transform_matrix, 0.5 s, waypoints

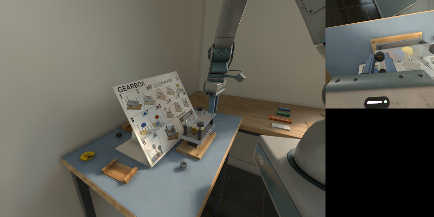R 290 -309 987, 1 1 -100, 40 92 1, 24. Base. Camera 345 320 1231, 24 -90 -37, -97 -25 -1
matrix: -0.919 0.395 0.007 0.290 0.395 0.919 0.008 -0.309 -0.003 0.010 -1.000 0.987; gripper: 0.024
base: 0.000 0.000 0.000

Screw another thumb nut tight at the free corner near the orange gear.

matrix: -0.935 0.355 0.007 0.290 0.355 0.935 0.008 -0.309 -0.003 0.010 -1.000 0.987; gripper: 0.039
